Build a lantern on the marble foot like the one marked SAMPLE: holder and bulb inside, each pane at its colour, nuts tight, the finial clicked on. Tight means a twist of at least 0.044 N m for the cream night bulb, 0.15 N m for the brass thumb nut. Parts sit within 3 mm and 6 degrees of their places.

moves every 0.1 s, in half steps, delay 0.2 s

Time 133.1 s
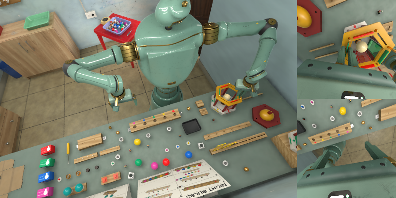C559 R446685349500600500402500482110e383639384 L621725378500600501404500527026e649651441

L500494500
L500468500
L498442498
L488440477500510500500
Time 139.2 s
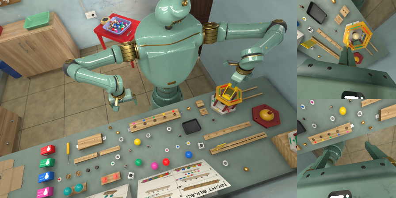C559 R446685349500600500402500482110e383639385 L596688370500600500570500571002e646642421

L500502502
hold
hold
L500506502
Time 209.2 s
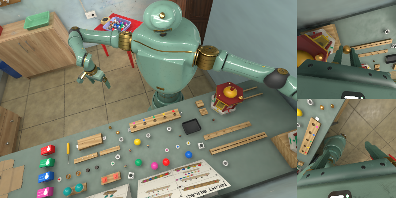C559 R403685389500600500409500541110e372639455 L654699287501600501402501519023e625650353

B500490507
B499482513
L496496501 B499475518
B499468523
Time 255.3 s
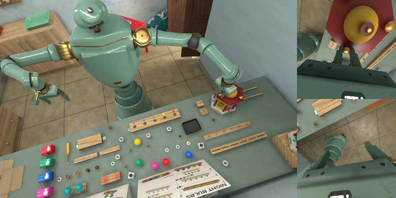C559 R341685364500600500401500490110e281639405 L589719377501600501551501414022e551659437

hold
hold
L500502500500544500500
L500502500500586500500
L500502500500600500500
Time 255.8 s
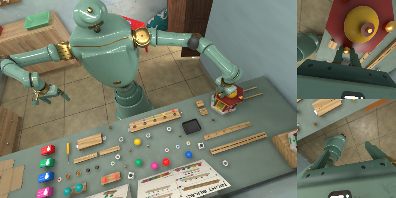C559 R341685364500600500401500490110e281639405 L589719377501600501539501408022e551659437

L500502500502602500500
L500502500502602500500
L500502500500602500500
L500502500502602500500
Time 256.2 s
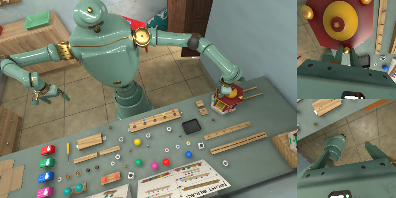C559 R341685364500600500401500490110e281639405 L589720377501600501465502406022e551660438

L500502500502602500500
L500502500500602500500
L500502500500604500500
L500502500502602500500
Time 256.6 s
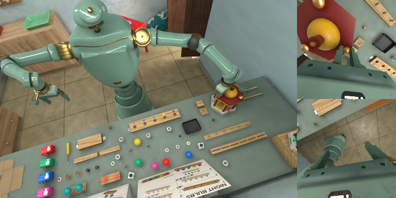C559 R341685364500600500401500490110e281639405 L589720377501600501409501458022e551660438

L500502498502600500500
L498502498500602500500
L498502498500602500500
L498502500500602500500e502496500
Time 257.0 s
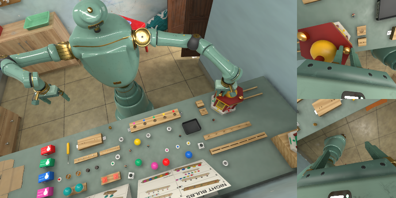C559 R341685364500600500401500490110e281639405 L589720377501600502403500524022e550661437

L498502500500604500500
L498502500502600500500
L498502500502600500500
L498502500502602500500
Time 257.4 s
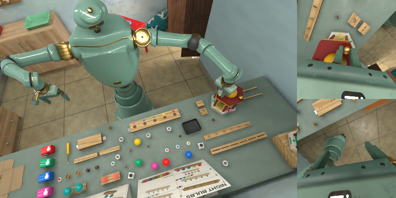C559 R341685364500600500401500490110e281639405 L589720377501600501456499590022e551661438

L498502500502602500500
L498502500502602502500
L498502500502602502500
L498502500500602500500
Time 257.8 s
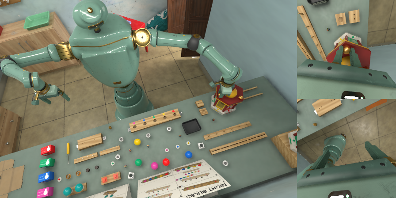C559 R341685364500600500401500490110e281639405 L589720377501600501522498598022e550661437

L498502500500602500500
L498502500502602500500
L498502500502596500500
L498502502502558500500
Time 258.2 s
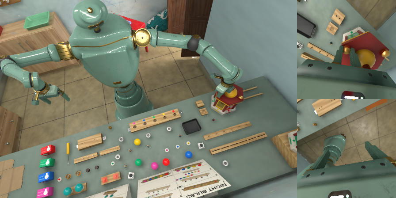C559 R341685364500600500401500490110e281639405 L589720376501600501584499554022e550662437

hold
L500502502500504500500
hold
hold
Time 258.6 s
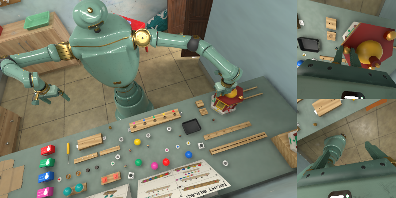C559 R341685364500600500401500490110e281639405 L589720376501600501598499521022e550663437

L498502500500498500510
hold
hold
hold
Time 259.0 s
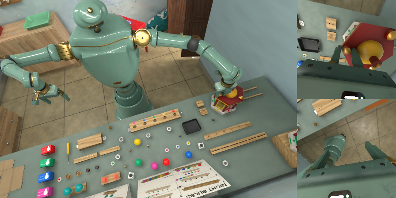C559 R341685364500600500401500490110e281639405 L589720376501600501598499521032e550663437

L502500502500492500500
L502500502500456500500
L500498500500416500500
L500496500500398500500
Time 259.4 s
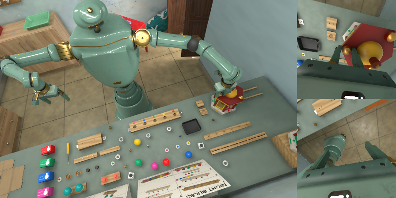C559 R341685364500600500401500490110e281639405 L589720377501600501594499535032e550663437

L500498500500394500500
L500500502500394498500
L498498500498394498500
L500498500498394500500
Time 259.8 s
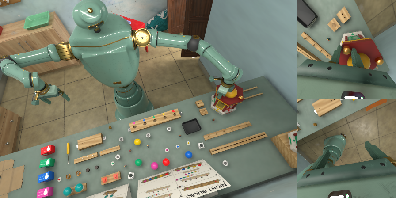C559 R341685364500600500401500490110e281639405 L589720376501600502541498591032e550662437

L500498502500394500500
L498500502500396500500
L498500500498394500500
L500498500498394500500
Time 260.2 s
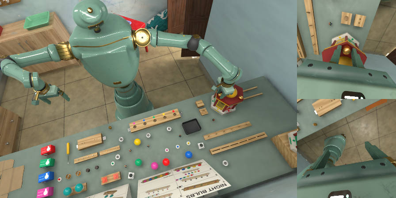C559 R341685364500600500401500490110e281639405 L589720377501600502462499592032e550662437

L500498502500396500500
L500498502500396500500
L500498500500394500500
L500498500500394500500
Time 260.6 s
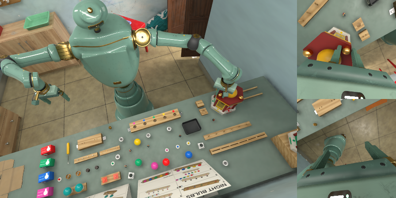C559 R341685364500600500401500490110e281639405 L589720377501600502407500536032e551661438

L500500500498396500500
L500500502498396500500
L500498502500396500500
L500498500500394500500
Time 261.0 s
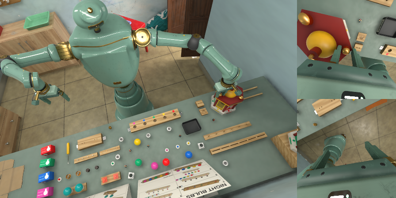C559 R341685364500600500401500490110e281639405 L589720377501600501410501457032e551660438

L500498500498394500500
L500498502498394500500e501492504
L500498502500394500500
L500498500500396500500
